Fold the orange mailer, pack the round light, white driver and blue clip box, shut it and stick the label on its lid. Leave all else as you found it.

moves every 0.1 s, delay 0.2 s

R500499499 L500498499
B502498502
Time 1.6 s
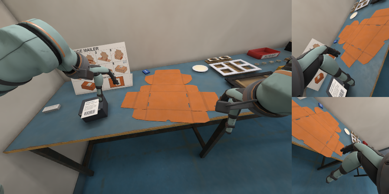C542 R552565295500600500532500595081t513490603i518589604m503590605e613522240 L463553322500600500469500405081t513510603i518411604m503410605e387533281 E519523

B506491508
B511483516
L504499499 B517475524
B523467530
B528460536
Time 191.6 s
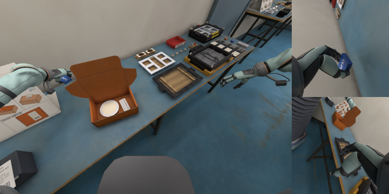C556 R615605338491600502402491519054t513506604i518573605m503572605e625538270 L386605354459586531447505415039t513487604i518436605m503435605e371559250 E500546

L519466468
L513479479
L505492492
Lt501483497i499511498m500505498
Lt501486498i499509499m500504499
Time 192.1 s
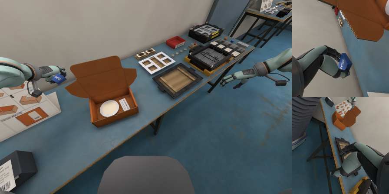C556 R615605338491600502402491519054t513506604i518573605m503572605e625538270 L394591340460586531446505416039t512487604i518436605m503435606e368542242 E500546

hold
hold
L500498497
hold
L499498498
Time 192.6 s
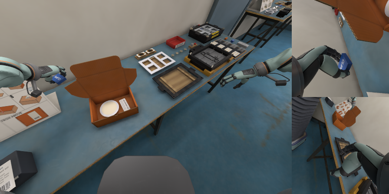C556 R615605338491600502402491519054t513506604i518573605m503572605e625538269 L394591340460587530446505416040t512487604i518435605m503435605e369542241 E500546

hold
hold
hold
B499500504
B495499515
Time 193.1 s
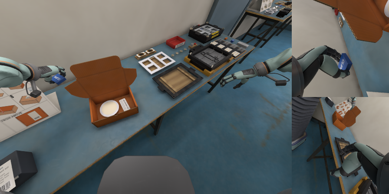C556 R615605338491600501402491519054t513506604i518573605m503572605e625538270 L394591340460587530446505416040t512487604i517435605m503435605e369541241 E500546

B489497531
B483496546
B479495557
B477494564
B477493567
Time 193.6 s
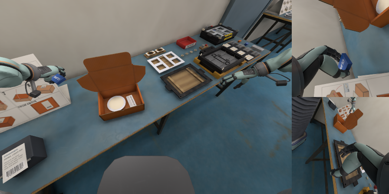C556 R615605337491600502402491519054t513506604i518573605m503572605e626538268 L394591339460587530446505416040t512487604i517435605m503435605e369541240 E500546

B478493564
B480494558
B483496547
B488497534
B494499517
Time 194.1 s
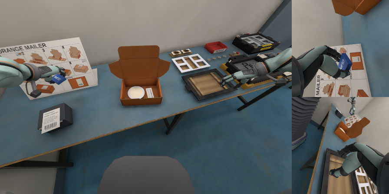C556 R615605338491600501402491519054t513506604i518573605m503572605e625538270 L394591340460587530446505416040t512487604i517435605m503435605e369542242 E500546

hold
hold
hold
hold
hold
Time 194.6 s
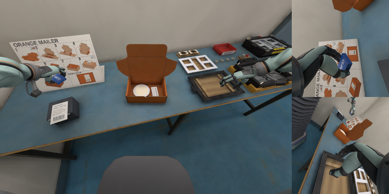C556 R615605338491600501402491519054t513506604i518573605m503572605e625538269 L394591340460587530446505416040t512487604i517435605m503435605e369542241 E500546

hold
L500499499
hold
hold
L503499499
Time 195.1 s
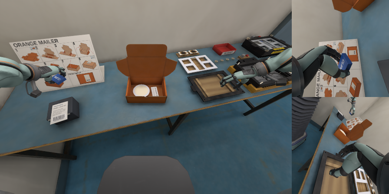C556 R615605338491600501402491519054t513506604i518573605m503572605e625538270 L394591340460587530446505416040t512487604i517435605m503435605e369542241 E500546

L522502501500500499500
L541505504499500499500
L550506506499500499500
L551507506499500498500t500485498i500510498m501505499
L551506506499500498500
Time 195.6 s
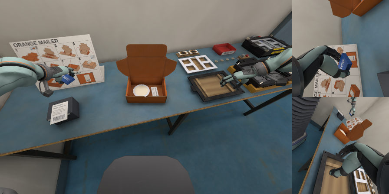C556 R615605338491600502402491519054t513506604i518573605m503572605e625538270 L409593342461588529446505416040t512487604i517435605m503435605e370554250 E500546

L551505505499500498500t500483497i500511498m500506499
L551505503t501481496i499512497
L551505503499501498500t502480496m500507499
L551504503i499513498
L551504502499500498500m500507498
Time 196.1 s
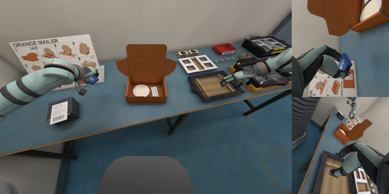C556 R615605338491600502402491519054t513506604i518573605m503572605e625538269 L441598345465589527446504416039t511487604i517436605m504435606e382569270 E500546

L550504503t502482496i500511498m500506498
L550505503500500498500t502484497i500510498
L550508503t501486498i500509498m500504499
L548512504499501498500t501484497i500510498m500505499
L548514504499501497500t501482497i500512498m500506499
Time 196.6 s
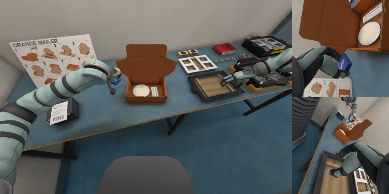C556 R615605338491600501402491519054t513506604i518573605m503572605e625538269 L466601347466590526447505415039t512487604i518436605m504435605e402578286 E500546

L548514504t502480496i500513498
L547513504500500498500
L544513504499500498500
L527508502
hold
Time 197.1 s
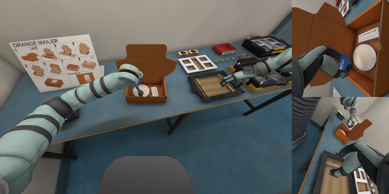C556 R615605338491600501402491519054t513506604i518573605m503572605e625538269 L493610350469592524447504415039t512487604i518436605m503435605e425584294 E500546

Lt502483497i499511498
Lt501486498i499509498m500505499
hold
hold
L499499500
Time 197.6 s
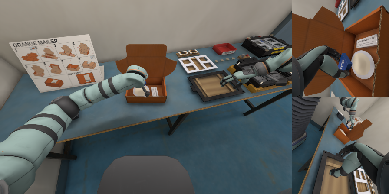C556 R615605338491600502402491519054t513506604i518573605m503572605e625538269 L495610350470592524447505416040t512487604i518436605m503435605e427584294 E500546

L498499501
hold
L499498499
hold
hold
L499514502
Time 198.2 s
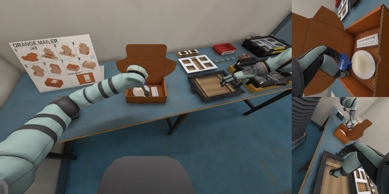C556 R615605338491600502402491519054t513506604i518573605m503572605e625538269 L495611350470592524447505416040t512488604i518436605m503435605e427584294 E500546

L498531504
L498536503t502484498
L498534501t502482497i500511498
L499523500t502480496i500512498m500506499
L499510499t501483497i500511498
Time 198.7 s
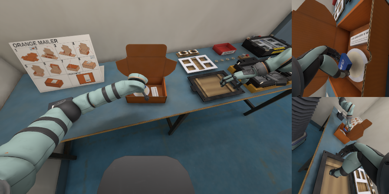C556 R614605338491600501402491519054t513506604i518573605m503572605e625538269 L495626352470592524447504415039t512487604i518436605m503435605e427589291 E500546

L499505499t501485497i499510498m500505499e500499501
L499505499t501486498i499509499
hold
hold
hold
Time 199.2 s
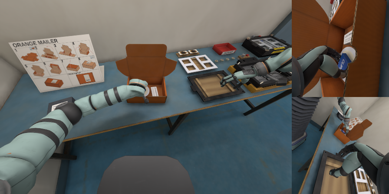C556 R614605338491600501402491519054t513506604i518573605m503572605e625538269 L495630352470592524447505416040t512487604i517435605m503435605e427590291 E500546

Ri500501500m500501500
Rt500496501i500505501m500503501 L499499499
Rt500491501i500509501m500509501
Rt500486499i500514499m500514500
Rt500488498m500514499
Ri500507498
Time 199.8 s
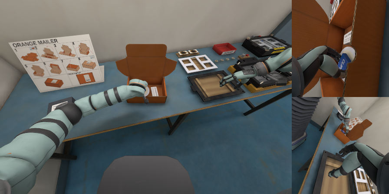C556 R614605338491600501402491519071t513497605i518582606m503580606e625538269 L495630352470592524447505416040t512487604i517435605m503435605e427590291 E500546

hold
hold
hold
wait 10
R490496502496505505500t500509501i500491501m500495500 Lt500491499i500506499m500503500
R481495506493511509500t500514501i500486501m500489500 Lt500498500i500501500m500501500
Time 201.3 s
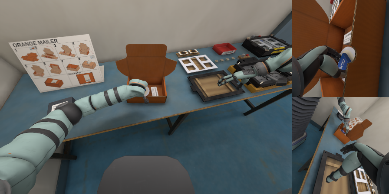C556 R614605338491600501402491519081t512490603i518589604m503589605e625538269 L495630352470592524447505416040t512487604i517436605m503435605e427590291 E500546

R478495507492513510500t500516501i500485501m500487500 Lt500501500i500499500m500499500
R478494507491512511500t500513500i500486500m500487500 L499497499t500501500i500498500m500498500
R479494507491512511500t500513500i500487500m500488500 L499488499t500501500i500498500m500498500
R479494506492513511500t500512500i500488500m500488500 L499476498t500502500i500498500m500497500
R478495506492513511500t500506500i500495500m500488500 L499464493t500505500i500495500m500496500
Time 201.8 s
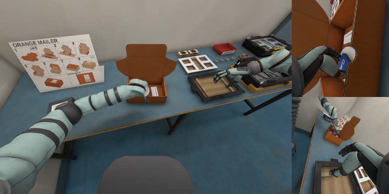C556 R602602342469594489414477545045t513511604i518566605m503571605e623540272 L495627352470592524447505416045t512490605i517433606m503433606e427590291 E500546

R479495506492512511500t500504500i500496500m500495500 L498456488500500499500t501496500i500503500m500504500
R480495508492512511500t500503500m500495500 L494462487499499496500t501494500i500505500e491490504
R480495509492512511500i500497500m500501500 L490472488498498492500t501495500i500504500
R481495510492512511500t500501500i500499500m500499500 L485482493497496488500t500495500i500505500m500505500
R482495511491513511500t500503500i500498500m500499500 L481489498496495484500t500496500i500504500
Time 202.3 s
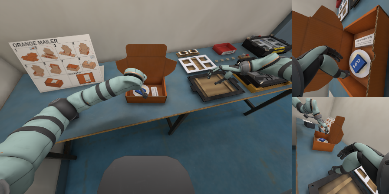C556 R591600346449585485431470566032t513517604i518561605m503562605e623543273 L493610347476594523448507415039t513487605i517435606m503435606e422585292 E500546

R483496512491513512500t501510498i500494499m500496499 L480492500495495483500t500496500
R483496511492512511500t500502500i500499500m500500501 L480494500495495483500t500496499i500503499m500502499
R483496511492512511500t500498500i500502500m500500501 L480494500496495483500t501489498i500508498m500504499
R482496511492512511500 L480493500496495482500t500499500i501500500m500501500
R482496511492512511500m500499500 L478494501496495482500
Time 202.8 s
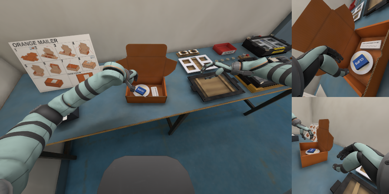C556 R582598353429569486455471585026t513521604i518558605m503561605e622546275 L484606347505599514460514410027t513480604i517441605m503440605e409587285 E500546

R482496510492512511500 L475494502496495483500m500498500
R481496509492513511500 L472494503496495483500m500499500
R480495508491513511500 L470494503496495483500
R480495508491512511500 L469494504496495483500
R480496508492512511500 L469494505496495483500
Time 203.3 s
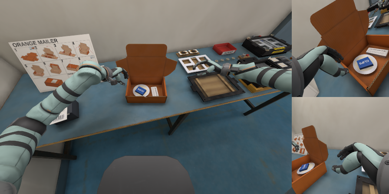C556 R571596360413550495482480596030t513518604i518560605m503561606e622548275 L471603348537593507474518405029t513482604i518440605m503440605e397589274 E500546

R480497508492513511500 L469494505496495483500
R480496509492513511500 L470495505496495483500
R481496508491512511500 L473495505497495483500
R482496507492511510500 L476494507497495483500
R489497504495507506500 L484494511496495482500
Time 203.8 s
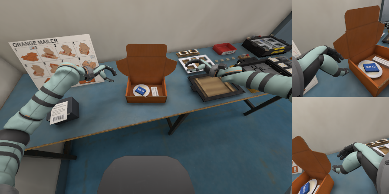C556 R561594366405531509508495600030t513518604i518560605m503561606e621552276 L455600351564576506489516402029t513482604i518440605m503440605e389590264 E500546

L493495515496495482500
R500498499 L497495517496495483500
L499495517496495484500
R500498499 L498494517496495483500
L498494516496495483500
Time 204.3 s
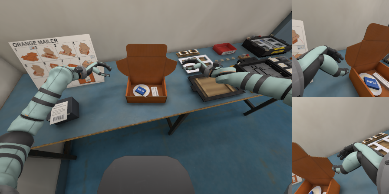C556 R558594367404526514515501599030t513518604i518560605m503561606e621554276 L451597360585552507503509400029t513482604i518440605m503440605e393593265 E500546

L498495516496494483500
L498495515497495484500
L500497509498497490500
hold
L500498499
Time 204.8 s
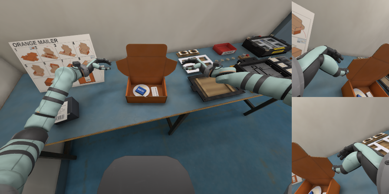C556 R558594367405526514515500599030t513518604i518560605m503561606e621554276 L451594369596526512512500401029t513482604i518440605m503440605e400597268 E500546

hold
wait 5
R490501501t500501500m500499499 L509500500t500498500i499502500
R480503503t501507499i500496500m500497499 L518503502t501492498i499505499m500502499
R477504504t500502500i500499500m500498500 L521504503t500497500i500502500m500501500
R479504503501501500500t500505499i500497500m500498500 L520503503t500492498i500505499m500503499
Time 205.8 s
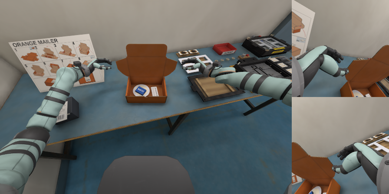C556 R555595368404526514515500599029t513519604i518560605m503560605e619556278 L453595369596526512513500401028t513481604i518440605m503440605e402598270 E500546

R487502501t500498500i500500501m500500501 L512501501t499503501i500499501m500501501e496491506
L504499499e480476506
Rt500497501i500501500m500501500 Le476469507
L499499498i500499500e480469508
Le485471508
